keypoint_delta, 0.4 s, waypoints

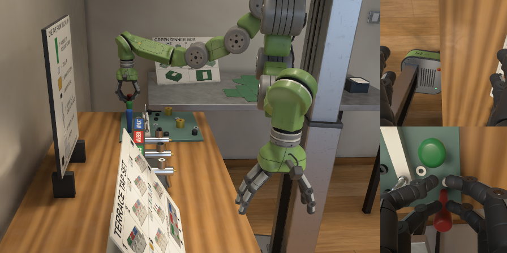R -252 546 1565, 1 100 0, -100 1 -6, 7, tips 18 -13 143, 18 10 142, -18 10 142, -18 -10 142. L 203 460 673, 0 100 0, -100 0 -7, 126, tips 18 74 147, 18 -74 147, -18 -74 147, -18 74 147. Base. Camera 648, 2 39 92, 100 -4 0

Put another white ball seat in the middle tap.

R495548502517501498477500504t500491503i500511504m500512505r500488504 L500500500 B500500500
